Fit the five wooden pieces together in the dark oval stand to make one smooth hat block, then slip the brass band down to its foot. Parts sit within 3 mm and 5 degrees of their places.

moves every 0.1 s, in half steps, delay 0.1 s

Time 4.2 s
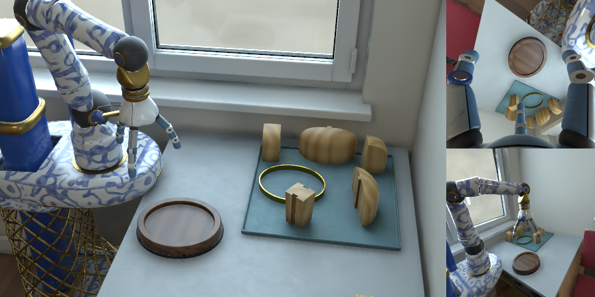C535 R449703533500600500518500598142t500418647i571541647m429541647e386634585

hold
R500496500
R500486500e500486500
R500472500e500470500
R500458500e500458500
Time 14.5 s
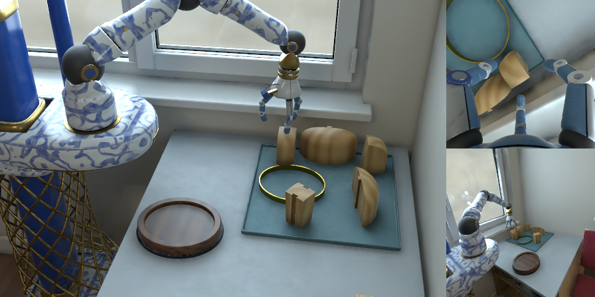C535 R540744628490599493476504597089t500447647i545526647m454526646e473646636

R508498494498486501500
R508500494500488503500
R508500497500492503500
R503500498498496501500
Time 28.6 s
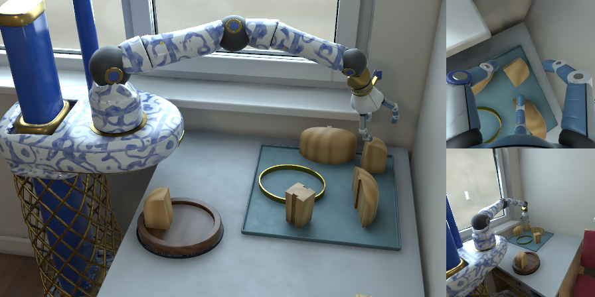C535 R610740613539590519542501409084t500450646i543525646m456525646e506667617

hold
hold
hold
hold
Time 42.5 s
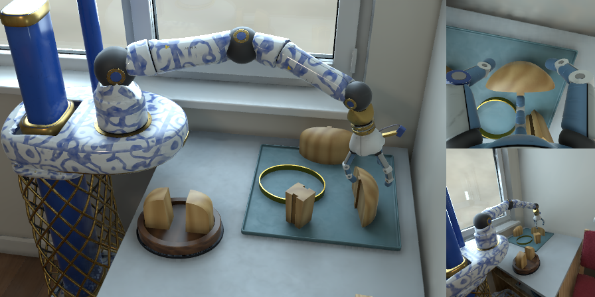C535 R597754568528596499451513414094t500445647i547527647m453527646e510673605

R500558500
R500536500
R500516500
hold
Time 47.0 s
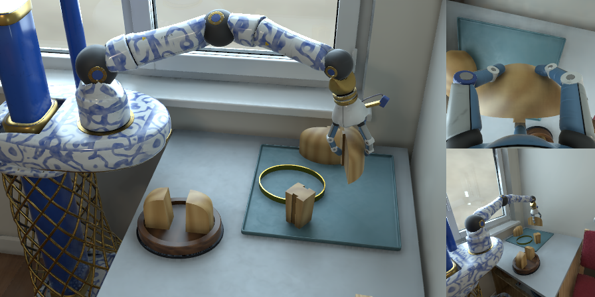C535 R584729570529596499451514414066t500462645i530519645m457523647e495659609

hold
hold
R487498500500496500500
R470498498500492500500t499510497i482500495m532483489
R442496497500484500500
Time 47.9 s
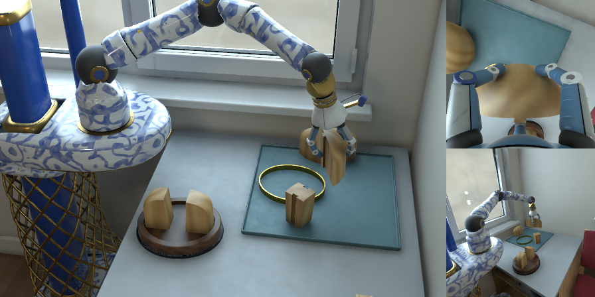C535 R565729570529596504469514406066t500462645i531519646m457523647e487643618

R385496496500460503500e463436501
R389496495501458504500
R392496496499458506500
R394496494498460504500
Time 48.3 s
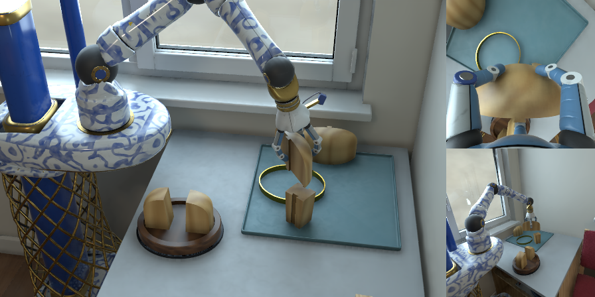C535 R542728569526596512498513401066t500462645i530520646m457523647e479629617

R395496496500460503500e465458484
R397496495500460503500e466462483
R397496495500460503500e467464480
R397496495500460503500e466464479
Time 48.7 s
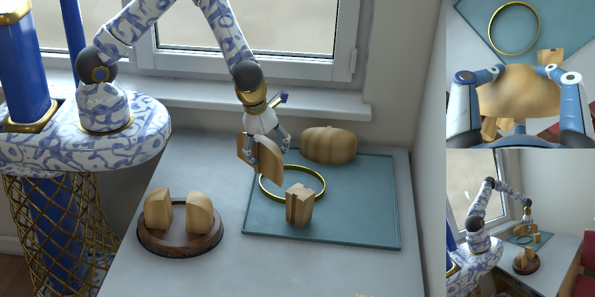C535 R520728568521596518526512404066t500462645i530520646m457523647e471620613

R394496494500460503500t499509498i482500495m532484490e466466479
R391498494498458504500
R389498495498460504500
R389498495500462503500t499509498
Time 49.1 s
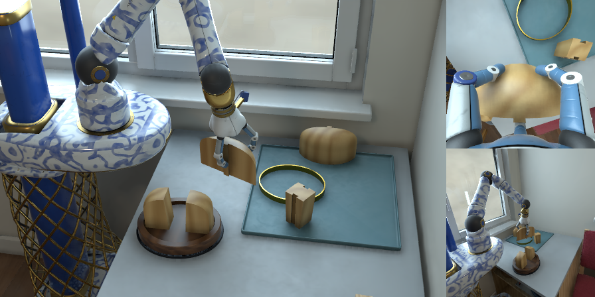C535 R497728568514597522553512416066t500462645i530520646m457523647e462612609

R391500494500462503500t499509498m532485489
R402514495500466503500t499509498e481486476
R418532496500472503500t499509498e504502476
R441556496500480503500t499509498m533484489e534522468
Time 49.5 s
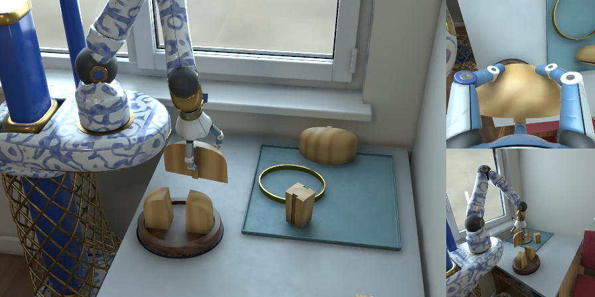C535 R475730567508597525572512432066t500462645i530520646m457524646e457609603

R463572496498486501500t499509498e554538462
R482584496t499509498e566552458
R493584498498498501500t499509498
R497564500t499508498
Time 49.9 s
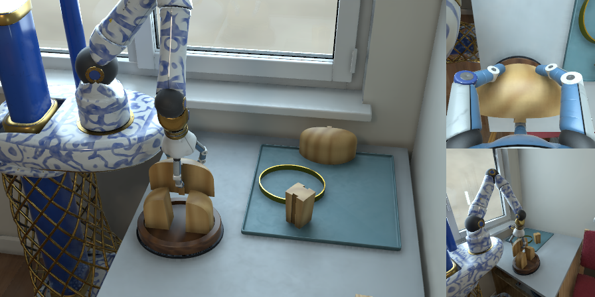C535 R468746567505597525578512438066t500462645i530520646m457524646e470619594

R499538498t499508498
R499518498t499508498
Rt499508498
R500498500t499508498
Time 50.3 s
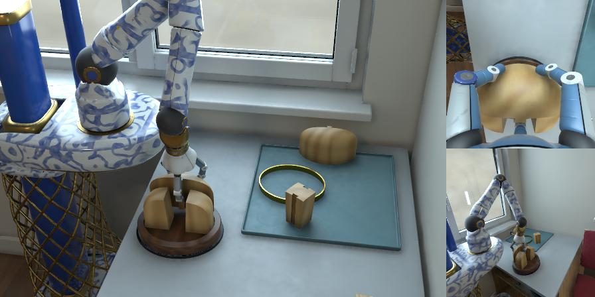C535 R468754566505597525578512438066t500462645i530520646m457524646e474623591

Rt499508498
Rt499508498
Rt499508498
Rt499508498
Rt499508498
Rt499508498m533485489
R498498501t499508498i481499495
Rt499508498
Rt499508498m533484489
Rt499508498
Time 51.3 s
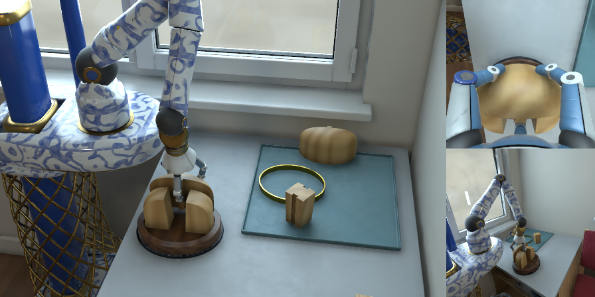C535 R468754567505597525578512438066t500462645i531520646m457524646e474623591

Rt499508498
R499502496t499508498
R497506490496498501500t499508498
R495510484493498501500t499508498
R492512481491498502500t499508498
R494516482491498502500t499508498
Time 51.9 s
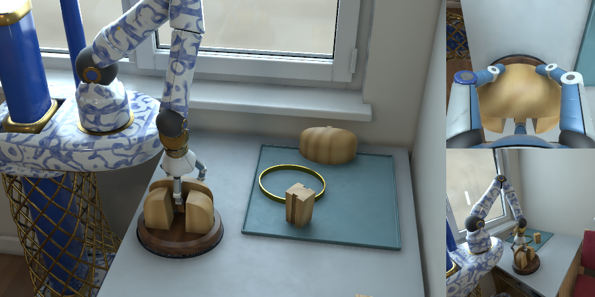C535 R467756564504597522578511439066t500462645i531520646m457524646e475625589

R498520491t499508498m534484488
R499520496t499508498
R500514497t499508498m533484489
R499508498t499508498
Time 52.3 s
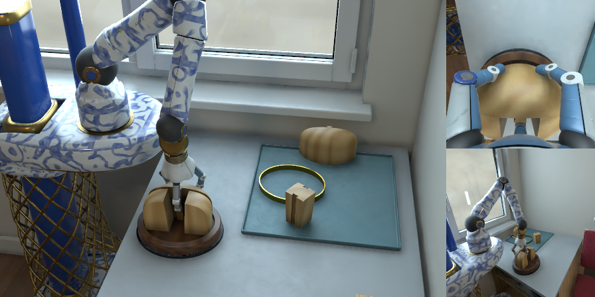C535 R467760562503598520579509439066t500462645i531519645m458524646e477627587

Rt499508498i481500495
Rt499508498m532485489
R501504502
hold
hold
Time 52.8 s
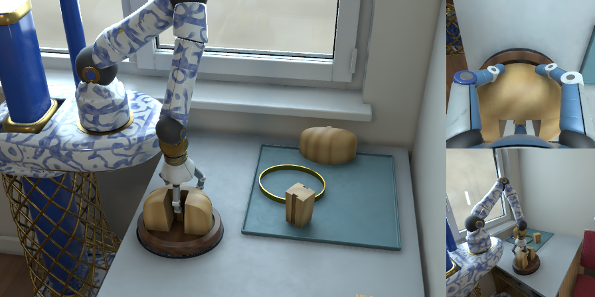C535 R467761562504598519579509439065t500463645i530519645m458524646e477628587

R500500503
R501500504
R502502509501502502500t499508499m532485490
R502504509t499508499
R502506506t499508499m532485490
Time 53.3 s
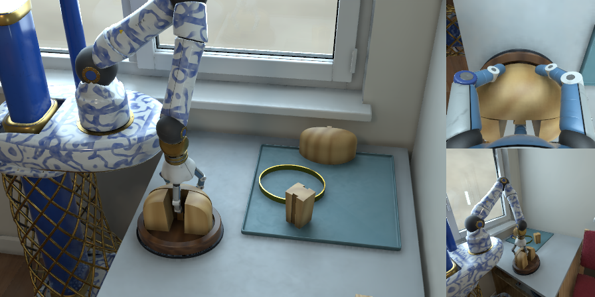C535 R467760563503598520578510438065t500463645i530519645m457524646e477628588

R502508506t499508498
Rt499507498
Rt499507498
Rt499507498
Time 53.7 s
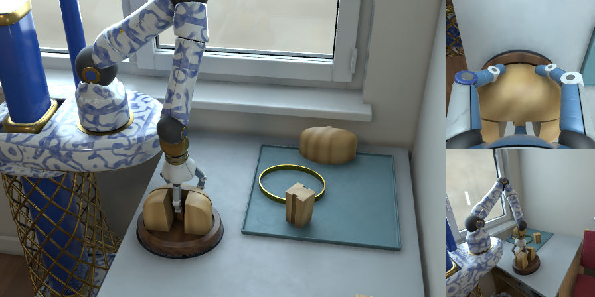C535 R467761563503598519578510438065t500463645i530519645m457524645e478628588

Rt499507498
R501502504t499507499
R501496504t499507499
R501494504t499507499
R501496504502498499500t499507498m533484490
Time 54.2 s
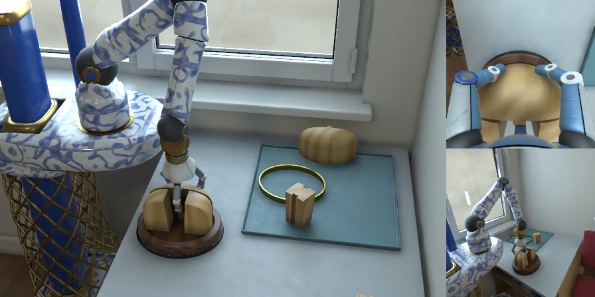C535 R467760564503598520578510439065t500463646i530519645m457524646e477627589

R500500503502498499500t499507498i482501496m531485491
R500502503t499506498i483501496
R500504503t499506498m531486491
R500508503t499506498
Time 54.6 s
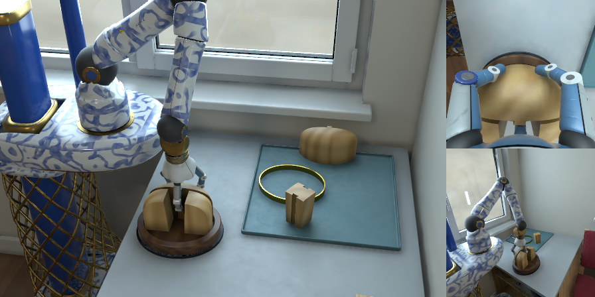C535 R467761564503598520579510439065t500463645i530519645m457524645e477627588

R500508500503500500500t499507498
Rt499507498i482501495m532485491
Rt499507498
R500506503t499507498
Rt499507498
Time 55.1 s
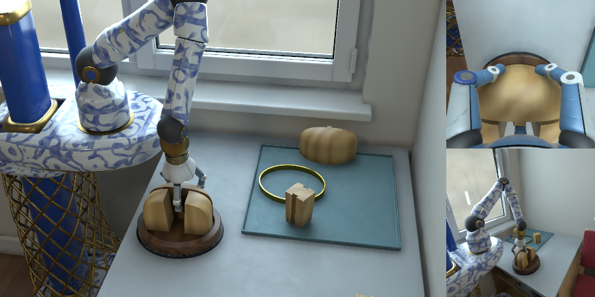C535 R467761564504598520579510439065t500463645i530519645m457524645e478628588

R500508503t499504499i492499498m517492497
R500506503t500499500i500500501m501500500
Ri501500500m499500500
Rt500498500i501501500m499500500
R500502500t500498500i502502499m499500500
Rt500497500i502502500m499501500
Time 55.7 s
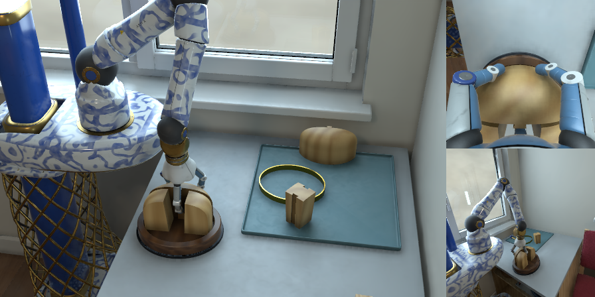C535 R467762564503598521579510439069t500461645i532519645m455526645e478628587

Rt500489501i511507501m494504501
Rt500486501i514508501m490507501
Rt500488501m493505501
Rt500493501i508503501m498501501
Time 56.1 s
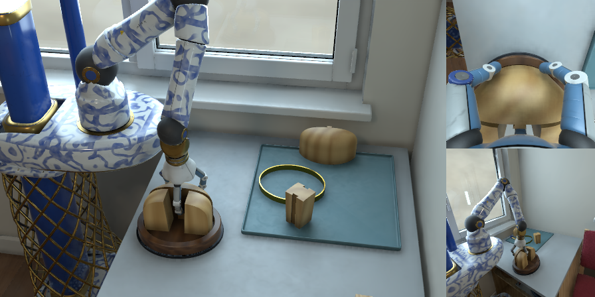C535 R467762564503598521579510439091t500450646i542526646m448530646e478628587

Ri504501500m503498500
R500494500m504497500
R500482500m504497500e492486516
R500458500m503498501e478468527
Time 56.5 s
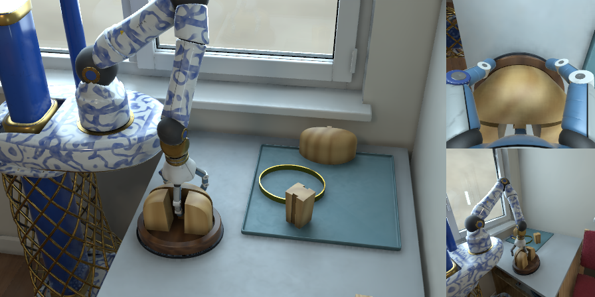C535 R467760564503598521579510439096t500445647i548527646m450529646e477627588

R500430500e457446539
R500408500e437430547
R498396501m501500500e422428553
R504400505501502502500e422438553
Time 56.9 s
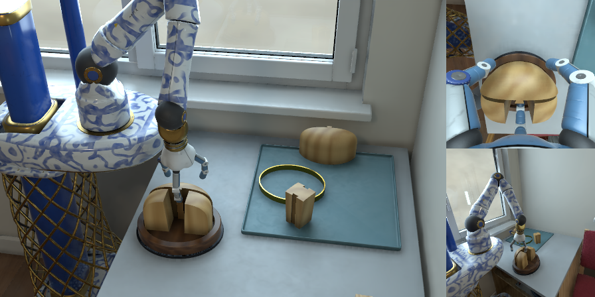C535 R467745564504598521579510439095t500445647i548527646m452528647e465614598

R515418509500504503500
R538446519501510504500
R563476535501516504500
R586496544499520506500
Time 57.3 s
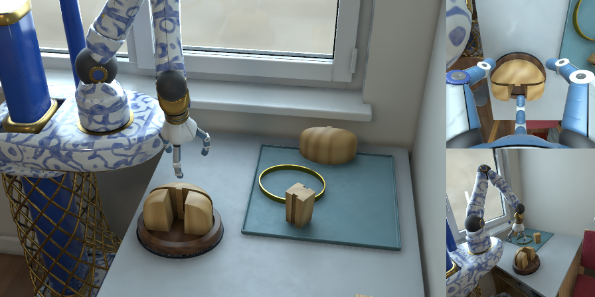C535 R473730567504598520575511435094t500445647i548527646m452528647e456608607

R596506551501524507500e535530554
R602508555502526506500e540536555
R603508556501528504500e538538552
R603508556501530504500e537540547
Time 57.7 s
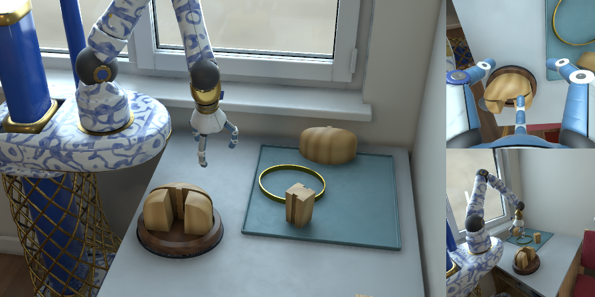C535 R493731578502598520562514423094t500445647i548527646m452528647e463615619

R605510555502530506500e536544543
R605510555504532505500e537546537
R604508555504532505500e536548533
R605508555504532505500e535550528
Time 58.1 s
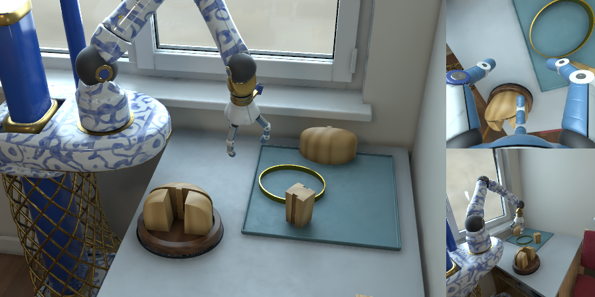C535 R517733591501598520540518410094t500445647i548527646m452528647e471625627

R605510555504532505500e536552523
R604510555505532503500e535552516
R604508555505532503500e536556510
R604508555505532503500e537558504
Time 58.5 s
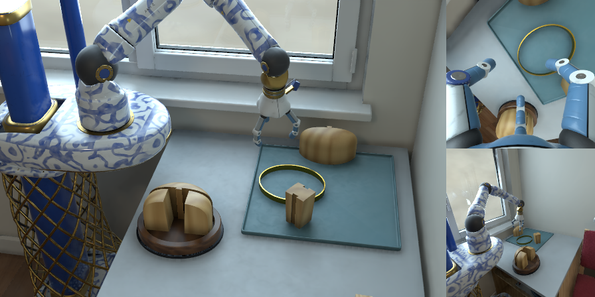C535 R535735602501598522520521404094t500445647i548527646m452528647e479637631

R604510555504530502500e537560499
R605512552504528502500e538564490
R605512552506528501500e541570481
R599514552506526501500
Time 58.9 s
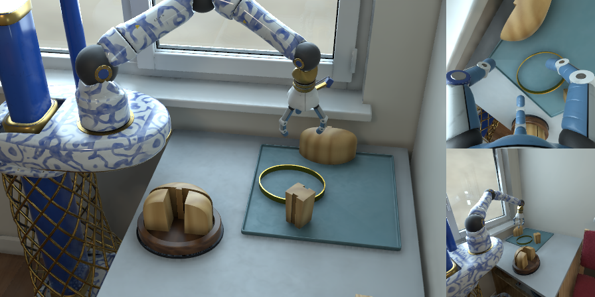C535 R557737613502597524499524403094t500445647i548527646m452528647e487651629

R588518548506522501500
R568520535504516499500
R544520521504510499500
R524516511
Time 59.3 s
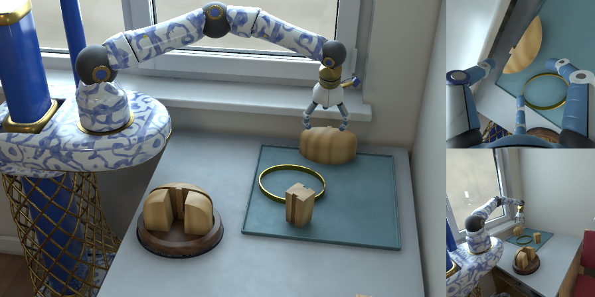C535 R573740622504597525485526405094t500445647i548527646m452528647e494664622

hold
R503502500502502496500
hold
hold
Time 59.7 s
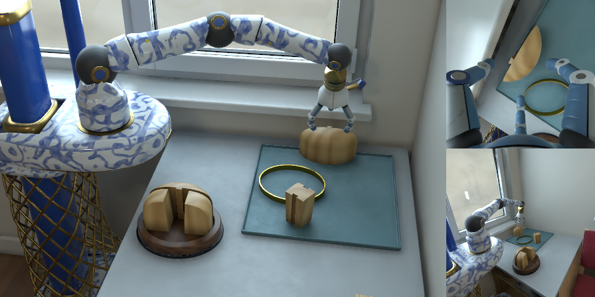C535 R575742623505596527483527405094t500445647i548527646m452528647e494665622

hold
hold
R500510500
R500524500
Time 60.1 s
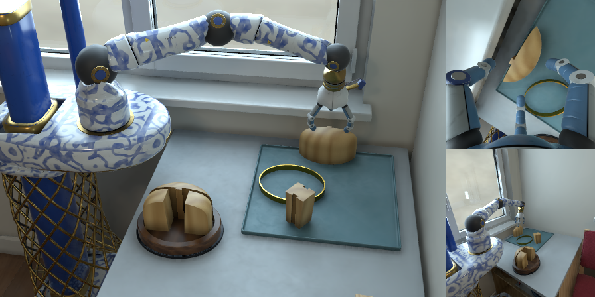C535 R575743623505596527484527405094t500445647i548527646m452528647e494665622

R502550499
R500568500
R500578500
R500574500
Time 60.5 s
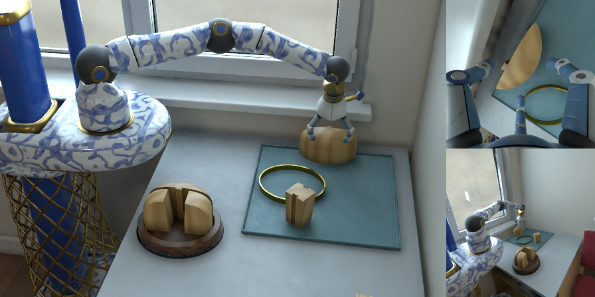C535 R575756623505596527484527405094t500445647i548528646m452528647e495673620

R500556500
R500536500
hold
R499504498
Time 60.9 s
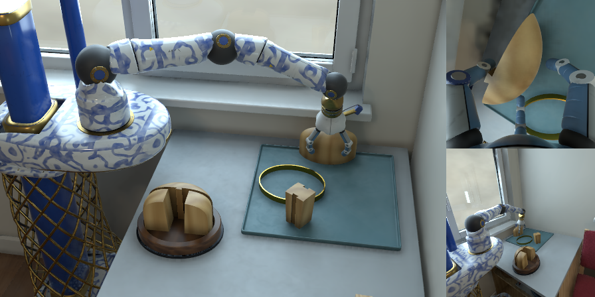C535 R575764623505596527484527405094t500445647i548527646m452528647e496678619

hold
R500500500
hold
hold
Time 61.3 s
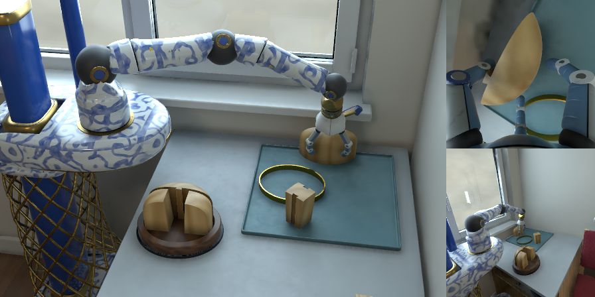C535 R575764623505596527484527405094t500445647i548527646m452528647e496678619

Rt500502500i497498500m502499500
Rt500507500i492496500m507496500
Rt500511500i489494500m510494500
Rt500510500i489494500m510494500
Rt500496500i491495500m510494500
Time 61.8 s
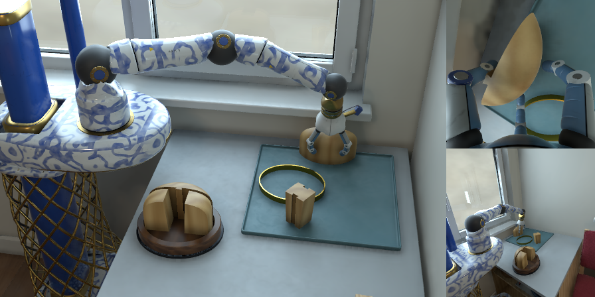C535 R575764623505596527484527405076t500453647i539523646m460523647e496678619

Rt500503499i495497499m506497499
Rt500514497i485491496m515491496
Rt500527494i478486492m522486492
Ri478485492m521485492
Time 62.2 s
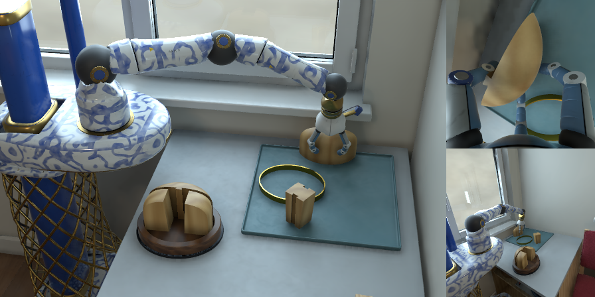C535 R575764623505596526484527405067t500455646i532522645m467522646e496678619

Rt500527494i478481491m522481491
Ri481479492m519479492
R498492501t500525494i482479492m518479492
R498480501i483478492m518478492
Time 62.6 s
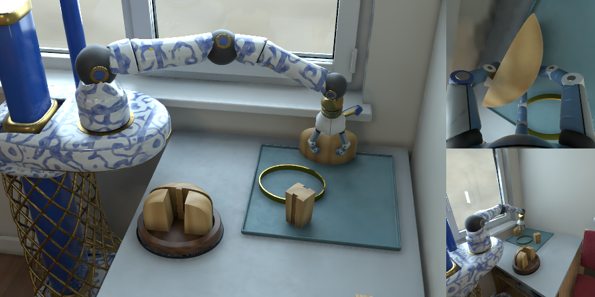C535 R575764623505596526484527405062t500455646i528522645m471522645e496678620

R501460502m515478492e493478511
R500446500i488479492m512480493
R500450500t500525494i490480493m510480493
R500466500i491480493m509480494
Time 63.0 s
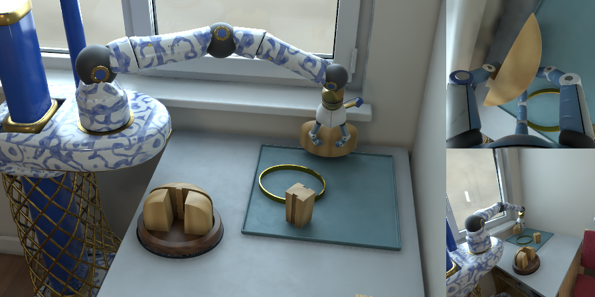C535 R575755624506596527484527405060t500454646i526520645m473521645e495672621

R500482497
Rt500524494i493479494m507480494
hold
Ri494479494m506480494
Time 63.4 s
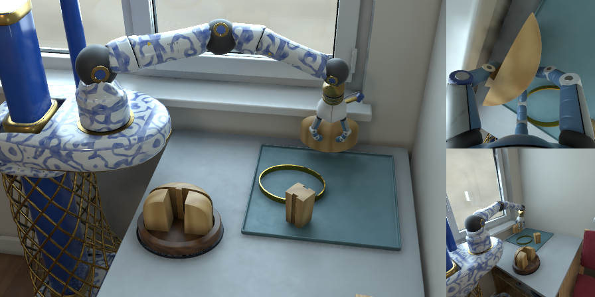C535 R575753623505596527484527405060t500453646i526519645m473520645e495671621

Rt500526494i493479494m507479494
R495488497
R486478488t500527493i493478493m506479494
R466470473
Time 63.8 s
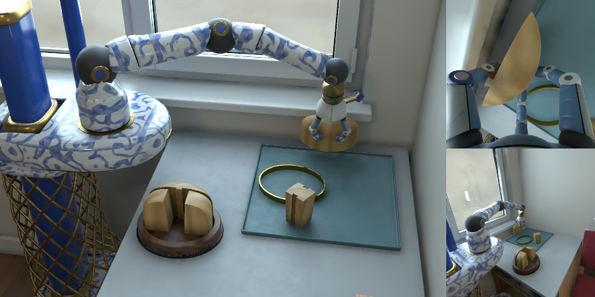C535 R574751622505596527484527405060t500453646i527519645m473519645e494669622

R447466458
R428466444497500500500
R418468435e471432525
R414472430497500502500
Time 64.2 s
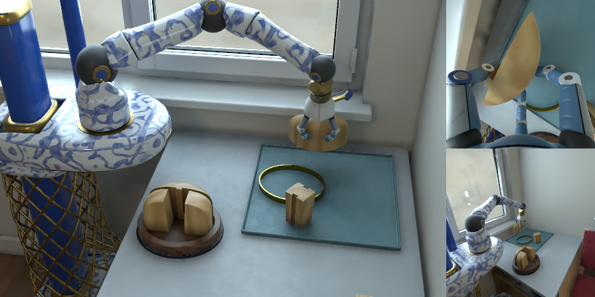C535 R559744609507596526484526405060t500452646i527518645m472519645e489654628

R413474428497500502500
R413474428495500504500
R413476428
R414476430497500502500e480456490
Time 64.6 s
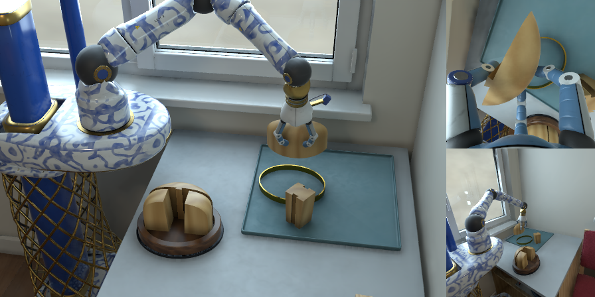C535 R541740595506597524483524404060t500452646i527518645m472518645e484641627

R412476427497500502500
R413476428495500504500
R413476428
R415476427496500501500e481468476
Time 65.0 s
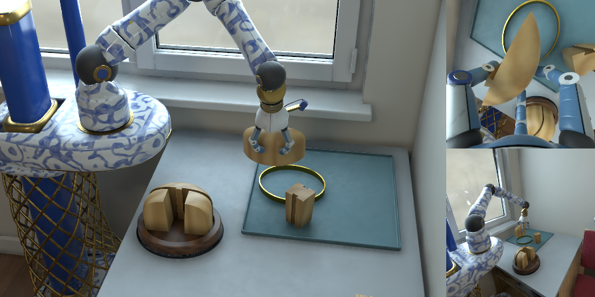C535 R525735582505598521483522404060t500452646i527518645m472518645e479632624

R412476427496500501500
R413478428
R413476428497500502500
R413476426495500504500
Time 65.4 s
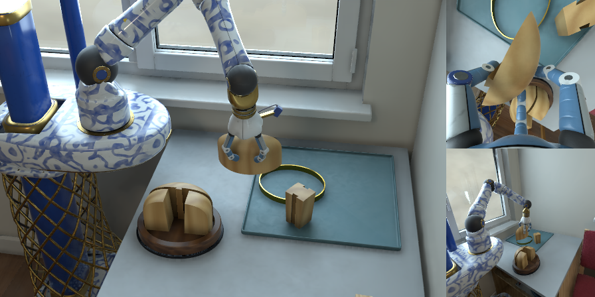C535 R507731567505598519483520403060t500452646i527518645m472518645e475626617

R413476426e490480465
R413478426497500502500e493484462
R412478427497500502500e491482459
R412476427496500501500e489482453
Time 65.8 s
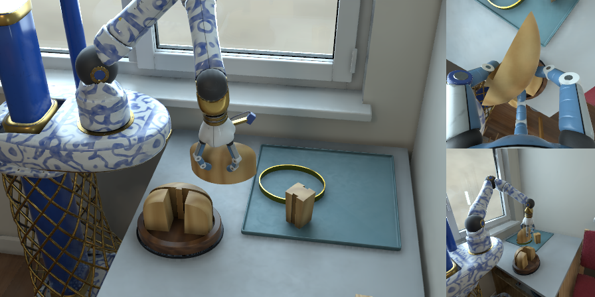C535 R489727552504598517483518403060t500452646i527518645m472518645e473621608

R412476427496500501500
R412476427497500502500
R415478427497500502500
R422482434497500502500
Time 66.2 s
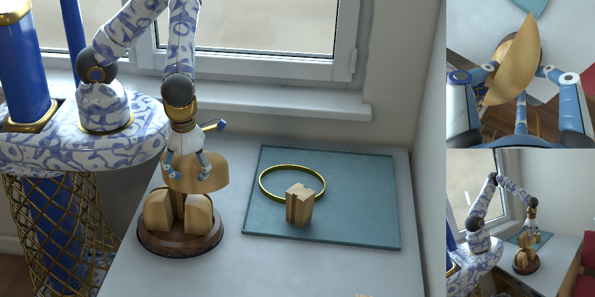C535 R471722537504599515483516403060t500452646i527518645m472518645e470618597

R434494445497500502500
R455522462e511516459
R475552479e523530461
R490580490498500501500e531540458
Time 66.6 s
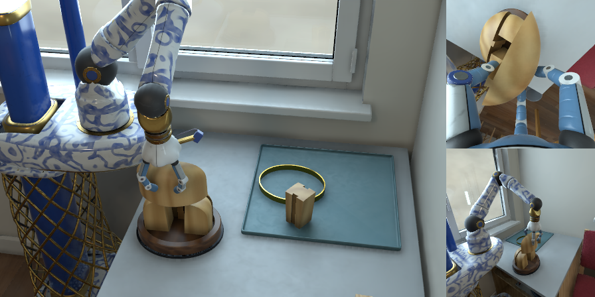C535 R461727529504599514483515403060t500452646i527518645m472518645e471621587

R496596495e533546454
R499596498e531550455
R500586500
R500562500
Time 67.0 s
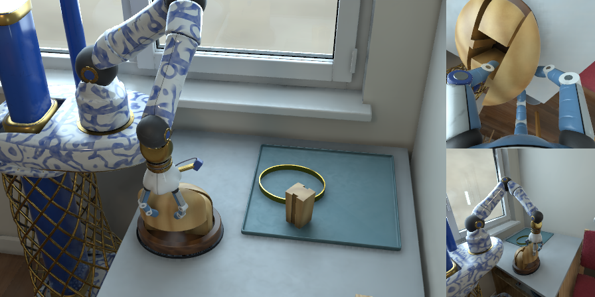C535 R461749528503599514483514402060t500452646i527518645m472518645e477631578

R500538500
R500514500
R500502500
hold
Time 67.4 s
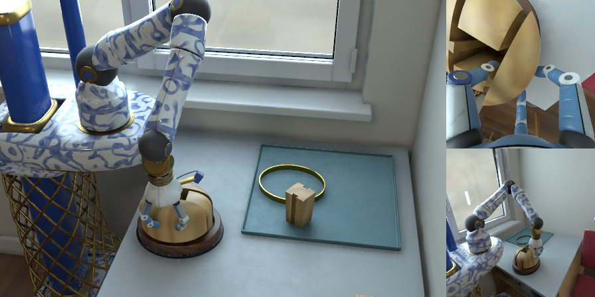C535 R461752528503599514483514402060t500452646i527518645m472518645e479634575

hold
R502500506498500501500
R503504513
R505506519498502501500
R503508520497502502500
